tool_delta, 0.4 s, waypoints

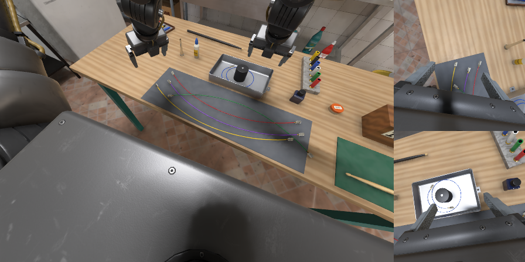R 263 322 479, 23 87 44, 88 0 -47, 110. L -180 322 479, -27 88 38, 82 0 58, 110. Base. Camera 488, 0 89 45, 100 0 0

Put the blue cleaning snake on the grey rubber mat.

R498500515500500499480 L500500500500500501500 B500500500
